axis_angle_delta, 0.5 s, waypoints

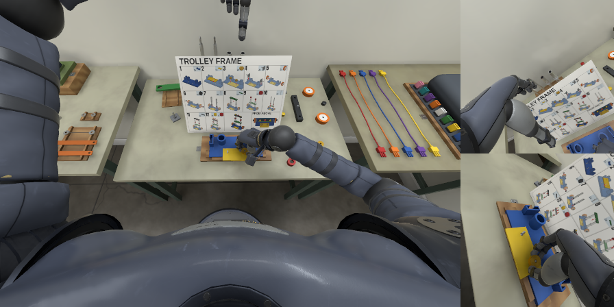R 415 -61 44, -1 0 -100, 73 68 0, 18, tips 15 31 124, 24 63 125, 7 64 124, -10 41 57, -21 40 52. L 557 -27 424, 0 0 -100, -100 0 0, 96, tips 15 12 123, 21 -106 124, 4 -106 125, -13 -107 122, -28 -104 102. Base. Head 0 63. Camera 113 -1 613, 45 0 -89, 0 -100 0

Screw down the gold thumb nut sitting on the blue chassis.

right position: 0.1 0.0 0.1; rotation: -0.02 -0.02 -1.00 18.2; gripper: 2.6; thumb: 0.0 -0.5 0.0; index: 0.0 0.5 0.0; middle: 0.0 0.4 0.0; ring: 0.0 0.0 0.1; little: 0.0 0.0 0.1
left position: 0.0 0.0 0.0; rotation: 0.02 -1.00 0.00 0.1
base: 0.0 0.0 0.0
